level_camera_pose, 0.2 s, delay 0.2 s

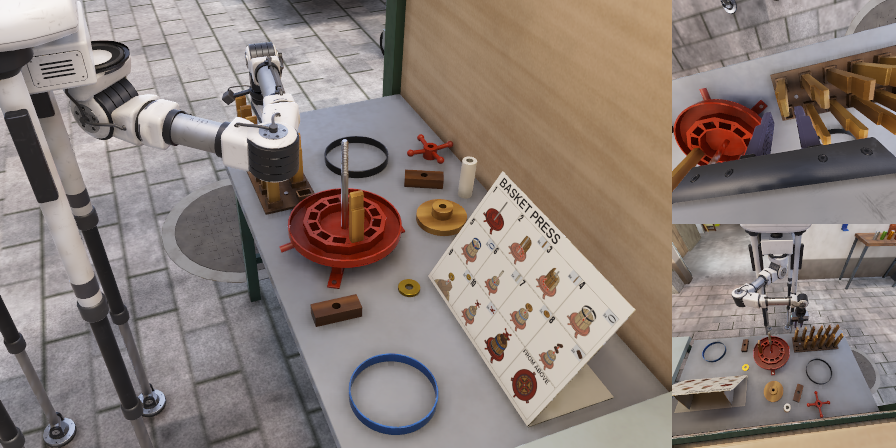R -172 861 1342, 0 100 0, -35 -1 94, 30. Base. Camera 1798, -1 64 77, 100 1 0
R457715586500600500465499594030 B500500500

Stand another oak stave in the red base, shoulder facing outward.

R457721586500600500466499594030
